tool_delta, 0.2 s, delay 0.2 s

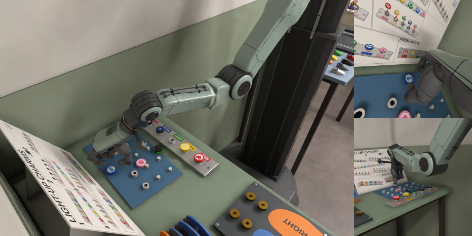R -201 683 560, 0 100 1, -100 0 -3, 20, tips 22 29 128, 23 84 130, 8 52 89, -13 49 79. Camera 1535, 1 65 76, 100 -1 0

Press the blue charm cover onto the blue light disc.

R501502502498501500501t500499500i500500500m500500500r500500500
